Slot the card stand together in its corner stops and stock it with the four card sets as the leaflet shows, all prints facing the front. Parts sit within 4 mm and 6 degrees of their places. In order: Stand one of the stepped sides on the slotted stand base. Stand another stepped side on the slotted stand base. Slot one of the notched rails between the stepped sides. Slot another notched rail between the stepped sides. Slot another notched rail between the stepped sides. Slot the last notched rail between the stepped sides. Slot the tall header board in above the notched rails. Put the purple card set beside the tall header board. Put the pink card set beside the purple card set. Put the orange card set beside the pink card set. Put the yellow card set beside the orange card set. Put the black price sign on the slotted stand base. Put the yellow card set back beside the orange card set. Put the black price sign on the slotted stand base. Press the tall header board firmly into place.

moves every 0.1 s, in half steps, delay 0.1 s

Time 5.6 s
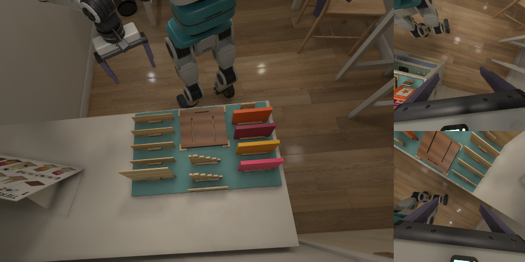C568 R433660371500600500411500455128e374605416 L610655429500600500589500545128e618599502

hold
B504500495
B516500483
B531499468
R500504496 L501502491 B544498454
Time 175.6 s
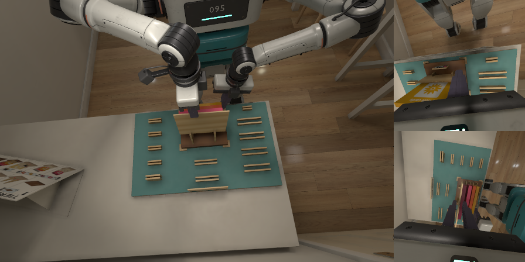C568 R487648324501600500494500600019e422584365 L510698355480598499598521506000e595611369

L502502485
L501500491
L500500496
hold
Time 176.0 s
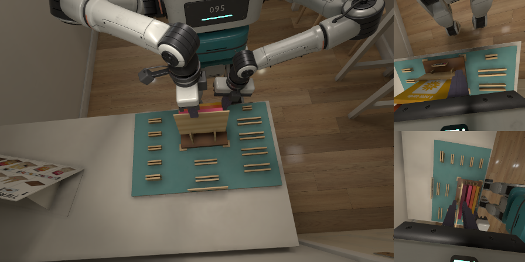C568 R487648324501600500494500600019e422584365 L510698352480598499598521506000e595612369

L501498505
L504492509
L508482507
L511474497
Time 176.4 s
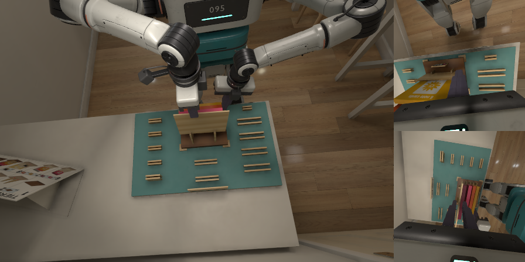C568 R487648324501600500494500600019e422584365 L511697353480598499598521506000e595612369

L509482480
L505494471
R500502500502500501500 L496500479
L487500490
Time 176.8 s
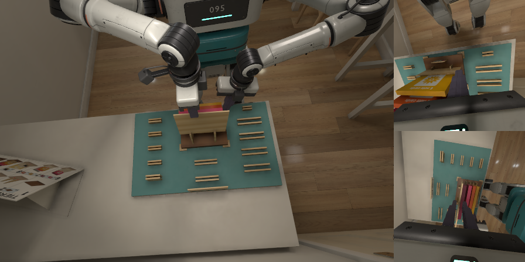C568 R487648324501600500494500600019e422584365 L512694349479598499598521507000e597611370

R500500500 L488500497
L491500499
L495500501499500502500
hold
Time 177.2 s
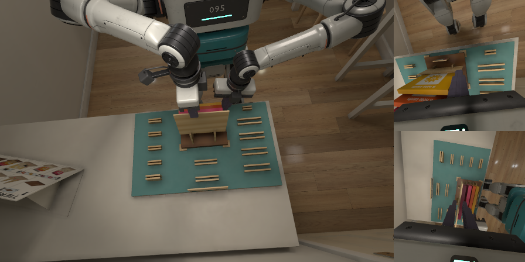C568 R486648324500600501494499600019e423584364 L510694348479598499598521506000e595611369

L500500500
hold
hold
L520498502
L540492507500500500522e536492521
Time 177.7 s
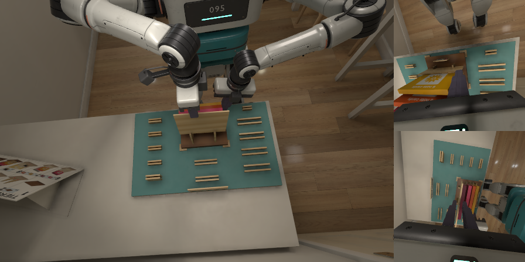C568 R486648324500600501494499600019e423584364 L510694349479598498598521506000e595611369

R500506500 L559476514500500496500e546482532
R499514502499500502500 L570462520501500491540e547474539
R497524501501500503500 L572446524502500485540e537462540
R497530501501500503500 L568434526502500480540
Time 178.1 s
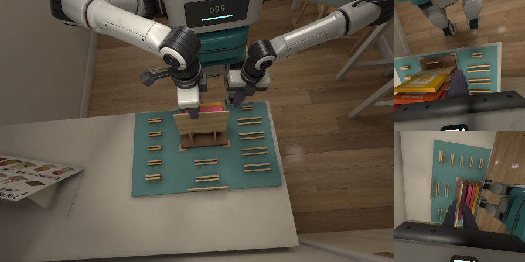C568 R486650324500600500494500600019e423584364 L524688352483599498598517506010e604608375

R497530501501500503500 L559430525502500480540
R497524501501500503500 L553436524502500480540
R500518500501500503500 L540452519502500485540
R500512500 L527468513502500489540
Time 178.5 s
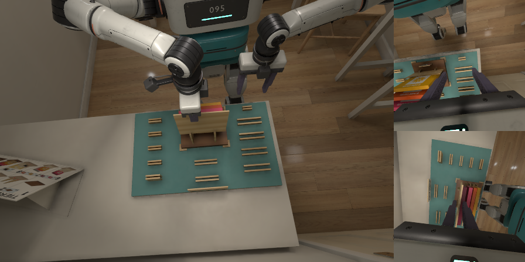C568 R486655325498600501494499600019e423586363 L535675357495600499600505507080e609600383

L515486506503500495529
hold
hold
R500500500500500500481 L498500499
